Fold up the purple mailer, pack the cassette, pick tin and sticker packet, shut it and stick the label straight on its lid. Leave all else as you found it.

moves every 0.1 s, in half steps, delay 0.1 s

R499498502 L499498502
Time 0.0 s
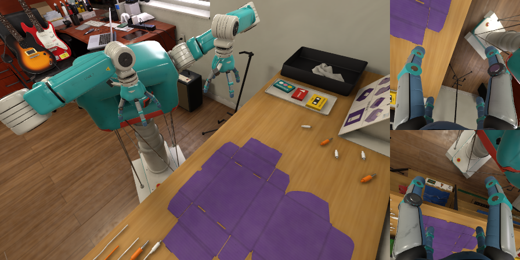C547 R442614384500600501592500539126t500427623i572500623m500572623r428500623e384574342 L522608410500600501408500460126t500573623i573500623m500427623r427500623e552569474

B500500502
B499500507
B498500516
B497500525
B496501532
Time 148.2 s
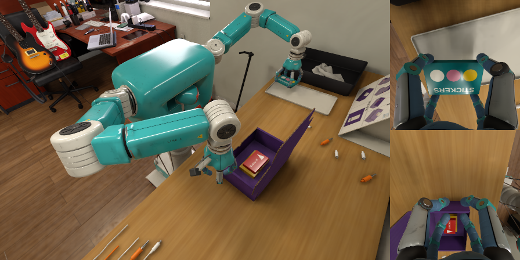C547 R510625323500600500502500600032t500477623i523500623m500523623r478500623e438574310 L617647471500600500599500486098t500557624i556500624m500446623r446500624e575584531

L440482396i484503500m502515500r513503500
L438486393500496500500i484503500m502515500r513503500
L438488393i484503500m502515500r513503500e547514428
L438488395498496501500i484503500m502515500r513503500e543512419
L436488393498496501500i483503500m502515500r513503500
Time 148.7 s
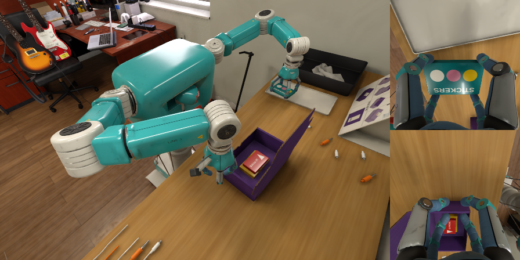C547 R510625323500600500502500600032t500477623i523500623m500523623r478500623e438574310 L601643443501600501599500489098t500557624i556500623m500446623r446500624e586588516

L438488393499496502500i483503500m502514500r513503500
L438488393499496502500i483503500m502514500r512503500
L438488395i483503500m502514500r512503500
L438490393498496499500i483503500m502514500r512503500
L440494394498496501500i483504500m502514500r512504500
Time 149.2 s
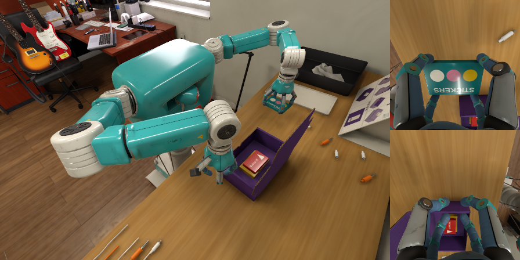C547 R510625323500600500502500600032t500477623i523500623m500523623r478500623e438574310 L585640413500600501600500492098t500557624i556500624m500446623r446500624e595592488

L438496393i483504500m502514500r512504500
L438498395500498500500i483504500m502514500r512504500
L438498395500496500500i483504500m503514500r512504500e470496386
L438498393i483504500m503514500r512504500
L438496393498496501500i483504500m503513500r512504500
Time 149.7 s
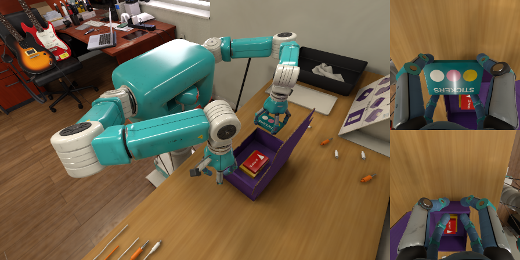C547 R510625323500600500502500600032t500477623i523500623m500523623r478500623e438574310 L569640384500600501600500496098t500557624i556500623m500446623r446500624e592593456

L438496393t500491501i483504500m503513500r512504500
L438498393500496500500i482504500m503513500r512504500
L438498393i482504500m503513500r512504500
L452498418498498499500i482504500m503513500r512504500
L476498463i482504500m503513500r512504500
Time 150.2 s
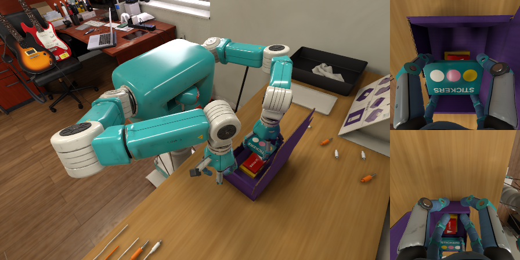C547 R510625323500600500502500600032t500477623i523500623m500523623r478500623e438574310 L552640355500600501600500498098t500557624i556500624m500446623r446500624e574593427

L495496494i482504500m503513500r512504500
L501496502i482504500m503513500r511505500
Li482505500m503513500r511505500
L499516502i482505500m503512500r511505500
L499550502500498500500i482505500m503512500r511505500
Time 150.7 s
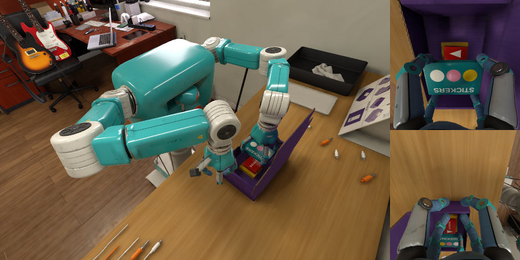C547 R510625323500600500502500600032t500477623i523500623m500523623r478500623e438574310 L551640353500600500600500499098t500557624i556500624m500446623r446500624e570593423

L499564502i482505500m503512500r511505500
L498552501i482505500m503512500r511505500
L498532501i482505500m503512500r511505500
L498518501i482505500m503512500r511505500
L499508502i481505500m503512500r511505500
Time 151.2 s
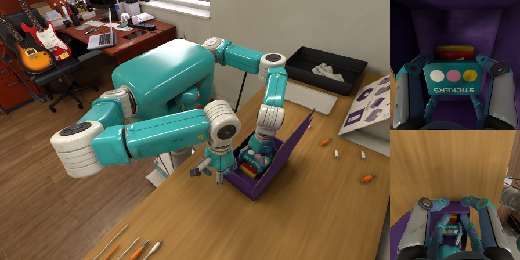C547 R510625323500600500502500600032t500477623i523500623m500523623r478500623e438574310 L551654353500600500600500500098t500557624i556500624m500445623r446500624e571600423

L499504502i482505500m503512500r511505500
Li483505500m503512500r512505500
Lt501491500i483505500m503512500r512505500
Li484505500m503512500r512505500
Lt500496501i492503501m502506501r506503501
Lt500501500i500500501m500501500r501500500
Lt500502500i501500500m500499500r499500500
Lt500503500i502500500m500497500r497500500
Lt500503500i503500500m500496500r496500500
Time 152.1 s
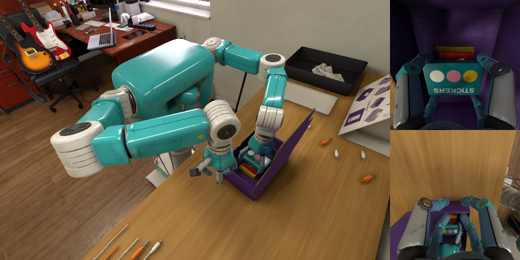C547 R510625323500600500502500600032t500477623i523500623m500523623r478500623e438574310 L551654353500600500600500500101t500558624i558500624m500444623r445500623e571601423

Lt500504500i505500500m500494500r494500500
L499496502
Li502500500m500497500
Lt500500499
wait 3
L499494502
hold
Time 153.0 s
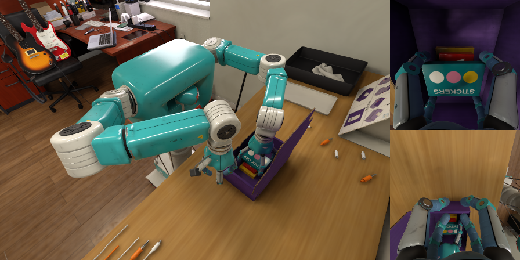C547 R510625323500600500502500600032t500477623i523500623m500523623r478500623e438574310 L551655353500600500600500500112t500563623i562500624m500438623r438500623e571601423

L498482499
L498466499
L498464501
L499478502
hold
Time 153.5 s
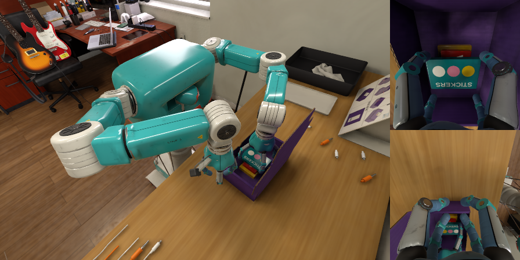C547 R510625323500600500502500600032t500477623i523500623m500523623r478500623e438574310 L551650353500600500600500500112t500563623i562500624m500438623r438500623e571598423

hold
hold
hold
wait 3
R525460478509500492500 L509450513500502500500t500491501i493500500m500508500r508500500
R551424457516500482500 L520406525498508499500t500487501i489500500m500512500r511500500
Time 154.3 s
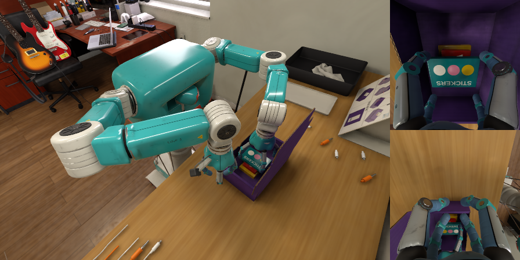C547 R510624322501600501502499600032t500477623i523500623m500523623r478500623e438574310 L551648353500600500600500499111t500562623i562500624m500438623r438500623e571598423

R561410450519500479500 L542402542494528498500t500489500i489500500m500511500r511500500
R563420452519500479500 L558428557490550499500t500494500i489500500m500511500r511500500
R579460467515500484500e567502520 L568438565488558498500t500497500i489500500m500512500r511500500
R588504485509500490500 L568442565490560499500t500497500i489500500m500512500r511500500
R557514497504500495500 L566440564490560499500t500495500i489500500m500512500r512500500
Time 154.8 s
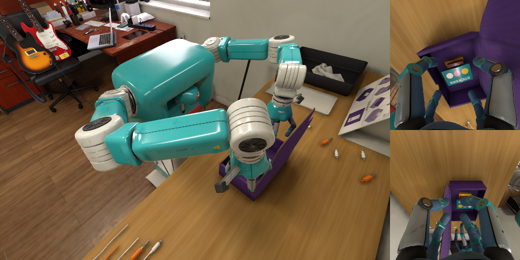C547 R530608311517597517500483598032t500477623i523500623m500523623r478500623e449574313 L565627366499600493593498464081t500549624i546500624m500455623r455500623e581588437

R519506499 L567442562490560499500t500492500i488500500m500512500r512500500
L561444546488560498500t500492500i488500500m500512500r512500500
L561450527488560498500t500489500i487500500m500513500r513500500
L560456508490560499500t500488500i488500500m500508500r511500500
L556460496490560499500t500487500i494500500m500506500r506500500
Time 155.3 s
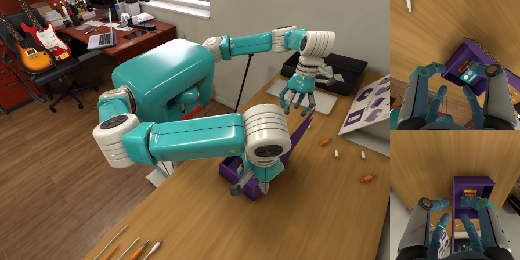C547 R535610311519597518500482598032t500477623i523500623m500523623r478500623e456575316 L582613378492599485560492420052t500537624i529500624m500472624r471500624e589586454

L553460491489560497500t500487499i495500499m500504499r504500499
L550466486489560497500t500490496i484500494m500516494r515500494
L532492457490558499500t500497500i498500500m500502500r502500500
L512518433490554499500t500493498i489500496m500510496r511500496
L499518448494534498500t500484493i480500489m500519489r520500489
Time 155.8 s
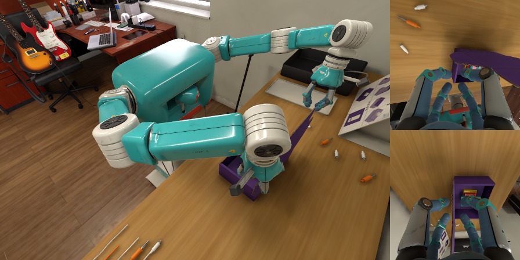C547 R535610311519597518500482598032t500477623i523500623m500523623r478500623e456575316 L594607371483597482510484402027t500523622i518500622m500482621r482500621e586584447

Lt500500501i505500502m500495502r495500502
L499498502i511500504
Lr485500506
hold
hold
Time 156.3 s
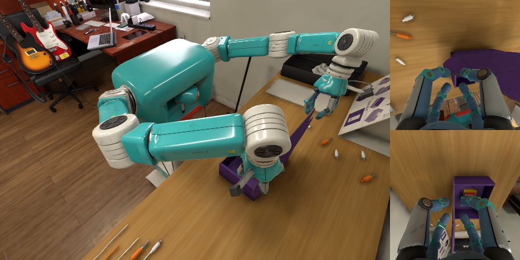C547 R535610311519597518500482598032t500477623i523500623m500523623r478500623e456575316 L594609366482597482500482402029t500522623i521500623m500479623r479500623e582585440

R499496502
R500494500
hold
L499496502
hold
hold
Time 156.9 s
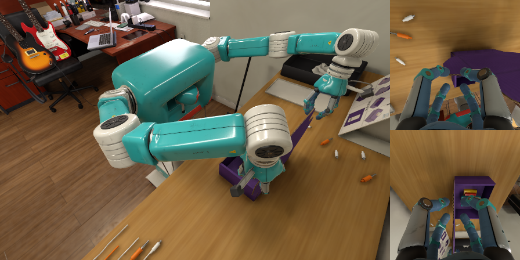C547 R535609311519597518500482598032t500477623i523500623m500523623r478500623e456575316 L594609366482597482500482402031t500522623i522500623m500477623r478500623e582585440

R498514501t500505500i495500500m500495500r506500500 L496510499498502499500t500495500i496500500m500505500r505500500
R498528501498502499500 L493526496
R498534499t500505500i495500500m500495500 L495534496t500495500i495500500m500506500
R500530500t500505500i494500500m500495500r506500500 L498530499t500495500i495500500m500506500r505500500
R499524502t500505500i494500500m500495500r506500500 L499522502t500495500i495500500m500506500r505500500
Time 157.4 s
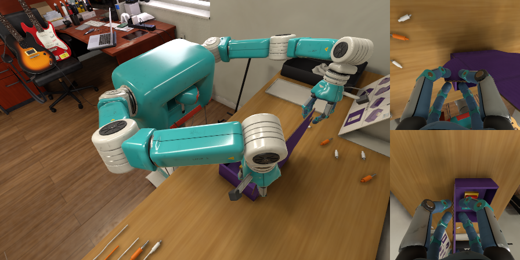C547 R535616311519597517501482598022t500482623i518500623m500518623r483500623e455578314 L593615365482597482499481402021t500517623i518500623m500482623r482500623e583588441

R499516502t500505500i494500500m500495500r506500500 L498514501t500495500i495500500m500506500r505500500
R497508503500502500500t500505500i494500500m500495500r506500500 L497508503500498500500t500495500i495500500m500506500r505500500
R497504503500506500500t500505500i495500500m500495500r503500500 L496504505500494500500t500496500i495500500r505500500
R494502505500512500500t500502499i495500498m500496498r505500497 L496500505500488500500t500498500m500502499r503500500
R491500508501518498500t500505497i491500495m500491495r510500494 L492498506500482500500t500495498i493500497m500508496r507500497
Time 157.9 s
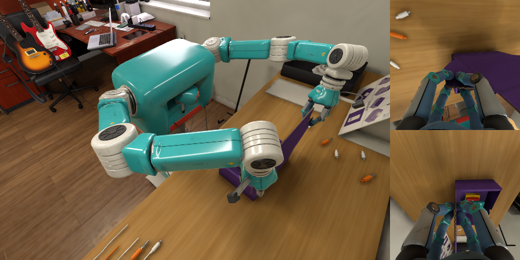C547 R535619311519597517504482598008t500490623i511500624m500511623r489500624e454580313 L593619366482597481502481402007t500510623i512500623m500489624r489500623e585590442

R489500515499534498500t500505496i491500494m500491494r511500494e471486493 L484498512498466499500t500491494i487500492m500515491r513500492
R484498524497550497500t500507495i490500493m500490494r511500493e462476495 L476498518496450499500t500488493i483500489m500518489r517500489
R484498531497558495500t500508495i489500493m500489493r512500493e463474497 L471498518494442498500m500516490
R488498532499562496500 L468496515494438500500t500489493i483500489m500517489r517500489
R493498531499562496500t500510495i488500493m500487493r514500492 L466496509496438501500t500487492i480500487m500519488r519500488
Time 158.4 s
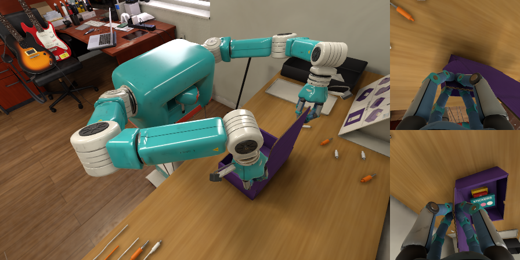C547 R532620316527596506542483589005t500490622i507500621m500509621r492500622e446576311 L589619369493596473540478411001t500508622i509500622m500493622r491500622e590591451

R496498532500560494500t500511493i486500491m500485491r516500490 L467498507496440501500
R498498533500560494500t500513492i484500489m500484489r518500488 L465498504496440501500
R500498534500562494500t500512492e507470517 L465498500493440502500m500519487
R505498533500562494500i484499490e515470519 L466498496493440502500
R509500532500560494500i484499490m500484490r518499488e523474522 L466498494495440503500
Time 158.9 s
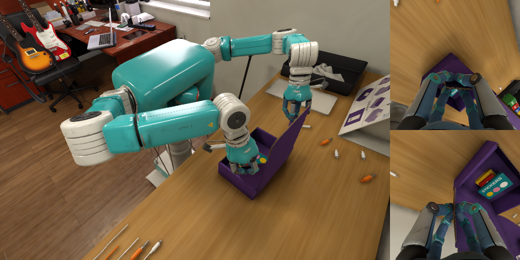C547 R531621323529595489583481553004t500491621i507500621m500508621r492500622e443569314 L581620370510595470582475448001t500508622i509500622m500493622r492500622e591589456

R512500531500560492500e530476524 L467498490495440503500
R514500529500560492500 L470500489493440502500
R517500526502560492500 L471500485493440502500
R515502526500556492500 L472502487493444502500
R505510526489536482500 L472512502483462493500
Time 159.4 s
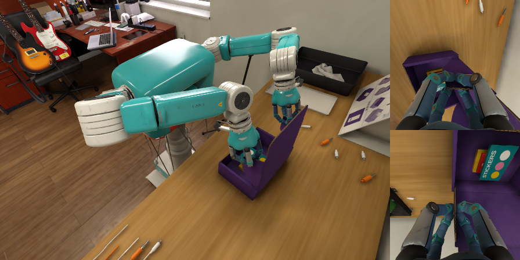C547 R533621329525593474597475501003t500492621i507500621m500508621r492500622e450563320 L575620368525593474597474501001t500508622i509500622m500493622r492500621e588586449

R492522527477512474500 L469522518473482479500
R484532524469498470500e492486506 L472532525469494472500
R485540521468494469500e500492506 L474540523469500470500
R488546517469492472500 L481546521471502470500i482501488m501519487r517501489
R490548512469488472500i484499490r519499488 L484548518472502468500
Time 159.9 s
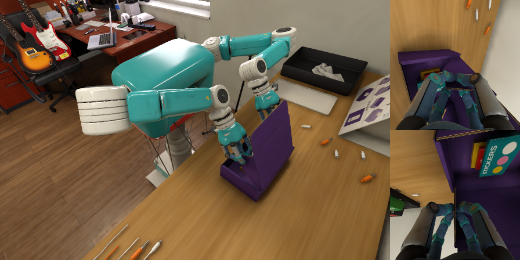C547 R530628335543576452587451501003t500492621i507500621m500508621r492500622e451560322 L568628373548576456588458522001t500508622i508500622m500493622r492500621e589587452

R493550508466486473500i484499490r519499488 L487550515474504467500
R494548505465486477500i484499489r519499487 L490548512478506468500
R499532504477490485500i484498489r519498487 L494530506486506479500
Rt500511493i484498489r519498487
Ri484498489r519498487 L499500498
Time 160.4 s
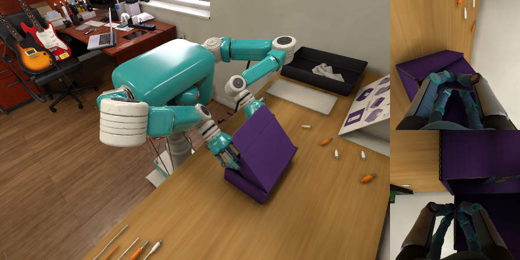C547 R529638336561553441575438522003t500492621i508500621m500508621r492500622e458567321 L567638376562553442576442529001t500508622i509500622m500493622r492500621e590596451

Ri484498489r519498487
Ri484498489r519498487 Lt500490494i486501491m501515490r513501492
Ri484498489r519498487 L499498498t500497498i495500497m500505497r504500497
Ri484498489r519498487 Lt500501500i501500500m500499500r499500500
Ri484498489r519498487 Lt500502500i502500500m500498500r498500500
Ri484498489r519498487 Lt500503500i503500500m500497500r497500500
Ri484498489r519498487 Lt500504500i504500500m500496500r496500500
Ri484498489r519498487 Lt500514500i514500500m500485500r487500501
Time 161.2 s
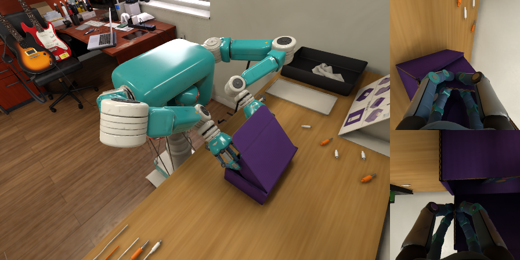C547 R529638336561553441575438522003t500492621i508500621m500508621r492500622e458567321 L567638375562553442577442528008t500511622i511500622m500490622r490500622e590596451

Ri484498489r519498487 Lt500522500i523500500m500481500r482500501
Ri484498490r519498488 Lt500522499i524500500m500484501
Ri484498490r519498488 Lt500509500i517500500r490500501
Ri484497490r519498488 Lt500500501i502500501
Ri484497490r519497488 Lt500496501i495500501
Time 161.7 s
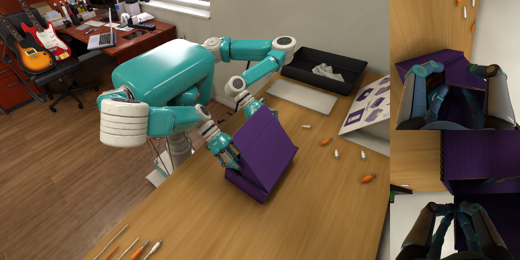C547 R529638336561553441575438522003t500492621i507500621m500508621r492500622e458567321 L567638375562553442577442528048t500533622i536500622m500472623r472500623e590596450

Ri484497490r519497488 Lm500499500
Ri484497490r519497488 Lr499500500
Ri484497490r519497488 L499498502
Ri484497490m499485491r519497488 L499496510502498499500
Ri484497490r519497488 L497492518503496497500
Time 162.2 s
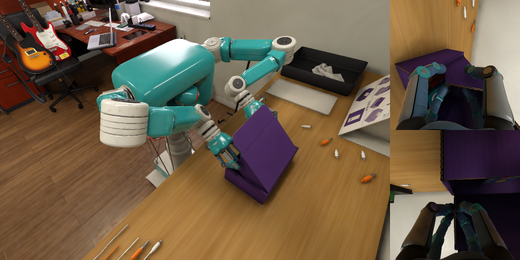C547 R529638336561553442575438522003t500492621i507500621m500508621r492500622e458567321 L567638375562553442576442528046t500530623i530500623m500471623r471500623e590596450

Ri484497490r519497488 L486482525503498497500
Rt500512493i484497490r519497488 L475472528e495480494
Ri484497490r519497488 L468464530502500501500e492474493
Ri484497490r519497488 L472466531503500503500e498472501
Ri484497489r519497487 L502476536506500506500
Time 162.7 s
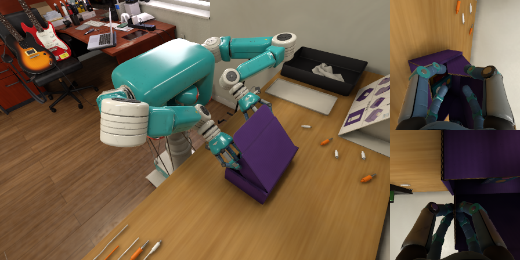C547 R529638336561553441575438523003t500492621i507500621m500508621r492500622e459567321 L561632382563554444575440528046t500530623i530500623m500471623r470500623e589592450

Ri484497489r519497487 L534486540510500509500
Rt500512492i484497489m499485490r519497487 L550494542511500512500
Ri484497489r519497487 L547494539511500512500
Ri484497489r519497487 L528494525
Ri484497489r519497487
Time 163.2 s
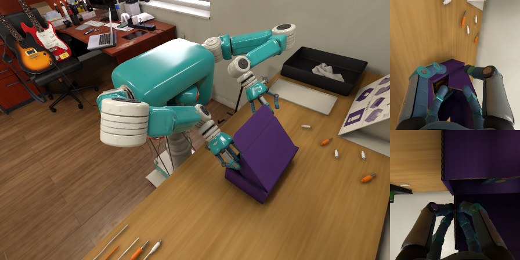C547 R529638336561553442575438523003t500492621i507500621m500508621r492500622e459567321 L570629393557564449581446523046t500530623i530500623m500471623r470500623e593589466

Ri484497489r519497487
Ri484497489r519497487
Ri484497490m499485491r519497487
Ri484497490m499485491r519497487
Ri484497490m499485491r519497487 L518474501506500506500t500508500i508500500m500491500r491500500
Ri484497490m499485491r519497487 L551432503514500515500t500517500i517500500m500483500r483500500
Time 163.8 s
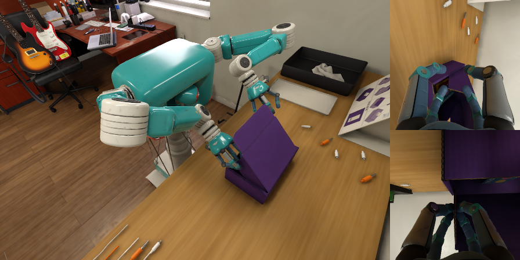C547 R529638336561553442575438523003t500492621i507500621m500508621r492500622e459567321 L571629393557565450581446522046t500530623i530500623m500470623r470500623e594589468

Ri484497490m499485491r519497487 L572400505519500520500t500524500i524500500m500476500r476500500e490446568
Ri484496490m499485491r519497487 L571390501522500523500t500520500i521500500m500479500r479500500e487448544
Ri484496490m499485491r519497487 L538402472522500523500
Ri484496490m499485491r519497487 L490420430522502523500
Ri484496490m499485491r519496487 L453440400520502523500
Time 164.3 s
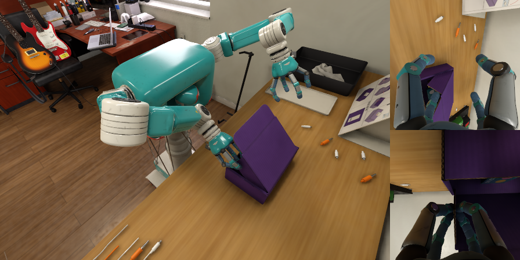C547 R529638336561553441575438523003t500492621i507500621m500508621r492500622e459567321 L584605390541584463591461514098t500556623i555500624m500445624r445500624e591577477

Ri484496490m499485491r519496487 L438454393519500520500
Ri485496490m499485491r519496487 L430478399514498515500
Ri485496490m499485491r519496488 L420506405508498509500
Ri484496490m499485491r519496488 L411524406504500507500
Ri484496490m499485491r519496488 L409528408505500506500
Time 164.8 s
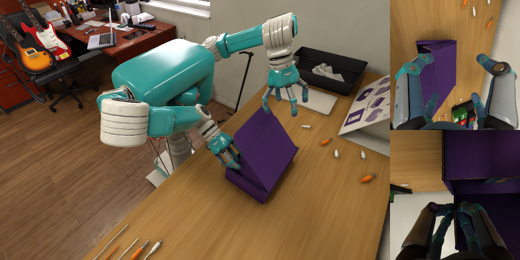C547 R529638336561553442575438523003t500492621i507500621m500508621r492500622e459567321 L564599363528593476596474509100t500557623i557500624m500443623r443500623e578571443

Ri485496490m499485491r519496487 L424530435503500503500
Ri485496490m499485491r519496487 L449534482
Ri485496490m499485491r519496488 L473528513
Ri485496490m499485491r519496488 L490514512
Rt500513492i484496490m499485491r519496488 L497502503499500502500
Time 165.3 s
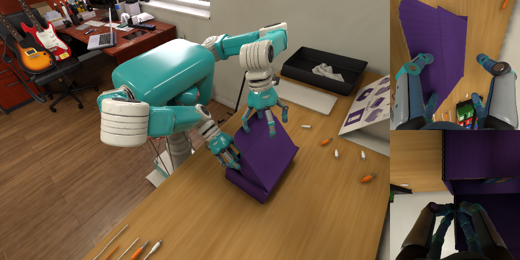C547 R529638336561553442575438523003t500492621i507500621m500508621r492500622e459567321 L550608354526594477596475508100t500557623i557500624m500443623r443500623e568574428

Ri485496490m499485491r519496488
Rt500512492i485496490m499485491r519496487
Rt500506496i492498495m500492496r510498494
Rt500500499i499500500m500499500r501500500
Rt500499500i501500500m500502500r499500500 Li501500499
Rt500498500i503500500m500503500r497500500
Rt500497500i504500500m500504500r496500500
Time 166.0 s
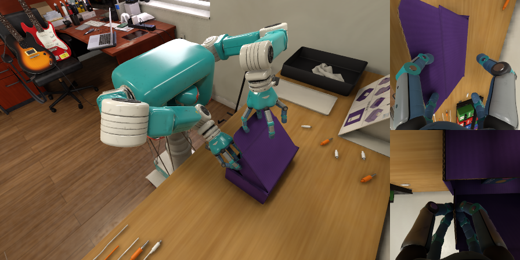C547 R529638336561553441575438523006t500490621i508500622m500509621r491500622e459567321 L550608354525594477597476508100t500557623i556500623m500443623r443500623e569574429

Rt500491500i510500500m500509500r490500500
Rt500480501i520500501m500520501r479500500
Rt500481501i517500501m500516502r482500501 Li500500501
Rt500489501i512500501r488500501
Rm500505501
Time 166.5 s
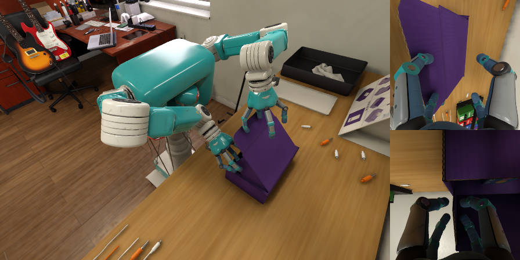C547 R529639336561553441575438523038t500473622i524500622m500525622r475500622e459567321 L550608353525594477597476508100t500557623i556500623m500443623r443500623e569574429

R499494504499498502500
R498490508499492504500t500501500 Li501500500
R489482515498490506500
R477474522e488474511
R470466529
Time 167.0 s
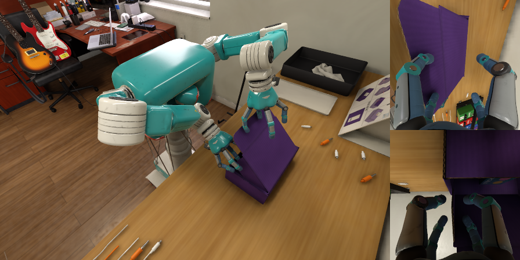C547 R528637337562554444576440526046t500470623i529500623m500529623r471500623e457566322 L550608353525594477597476508100t500557623i556500624m500443623r443500623e569574429

R468462530502500501500
R474468523501500502500
R486484512 Li502500499
hold
hold
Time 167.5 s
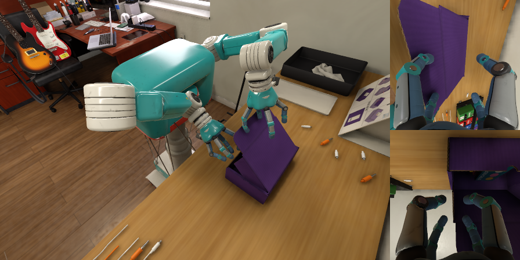C547 R522630343562556444577441527046t500470623i529500623m500529623r471500623e454559324 L550608354525594477597476508100t500557623i556500624m500443623r443500623e569574429

hold
R474508467510494514500
R454520438520486525500 Li502500500
R458520431511472512500e372526447
R479516446496460493500e388540456
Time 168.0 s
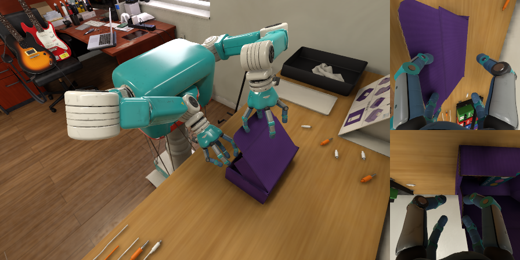C547 R517633337559565452581447526046t500470623i529500623m500529623r471500623e442560318 L550608354525594477597476508100t500557623i557500623m500443623r443500623e569574429

R488512450488454486500
R487512452488458486500
R490506470492474491500
hold
hold
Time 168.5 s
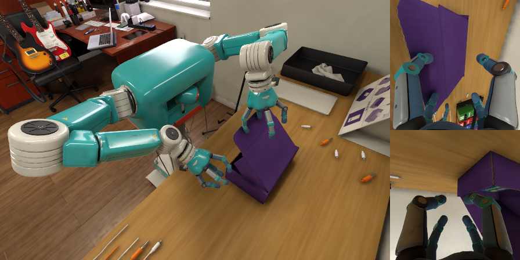C547 R514637324577557471562443555046t500470623i529500623m500529623r471500623e416571310 L550608353525594477597476508100t500557623i557500623m500443623r443500623e569574429

Li501500500
hold
Rt500506502i498500502m500498502r502500502
Rt500524501i496500505m500497505r505500505
Rt500541495i492500507m500493507r509500507
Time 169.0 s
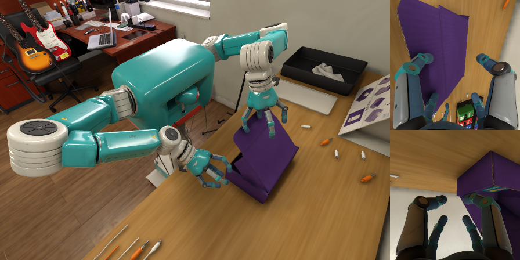C547 R514637324577557472562444555043t500473624i529500624m500529624r471500624e416571310 L550608354525594477597476508100t500557623i557500623m500443623r443500623e569574429

Rt500545487i489500505m500489505r511500505
Ri491500503 Li501500500
Li500500501
Rt500505496i497500500m500498500r503500500 Li500500501
Rt500502498i496500496m500493497r503500497 Li499500500
